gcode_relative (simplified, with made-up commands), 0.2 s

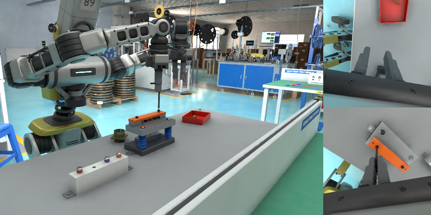R 453 87 1002, 0 0 -100, 80 -60 0, 5. L 375 310 1021, 0 0 -100, 100 -1 0, 30. Base. Camera 1032 -566 1143, -63 74 -24, 75 66 2

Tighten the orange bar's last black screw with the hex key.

T1 G91 G1 X0.0 Y-0.1 Z-1.9 A0.0 B0.0 C0.0 S0.0
